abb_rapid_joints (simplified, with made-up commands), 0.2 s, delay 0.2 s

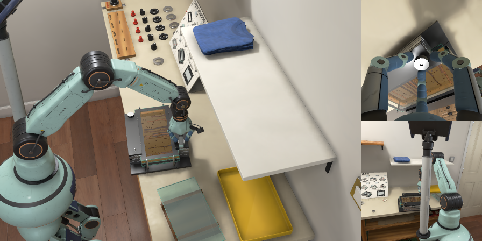R joints -2 36 90 0 46 165, 538 22 93, 0 0 -100, -95 -30 0, 36, tips 0 -26 146, 23 13 147, -22 13 147. Torso joints 284. Base. Camera 296 -1136 1491, 14 67 -73, 97 -24 -3
MoveAbsJ [-2.3,36.2,90.1,-0.3,46.4,164.9], v10, fine, tool0;
g_MoveTo 36.1;
Set_thumb [0.0,-26.1,146.3];
Set_index [22.6,12.9,146.6];
Set_middle [-22.5,13.2,146.5];
Set_torso [283.9];
Set_base [0.0,0.0,0.0];

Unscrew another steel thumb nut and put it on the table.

MoveAbsJ [-2.3,36.2,90.1,-0.3,46.4,164.4], v10, fine, tool0;
g_MoveTo 24.9;
Set_thumb [0.0,-20.3,146.3];
Set_index [17.1,9.7,146.6];
Set_middle [-17.0,9.6,146.6];
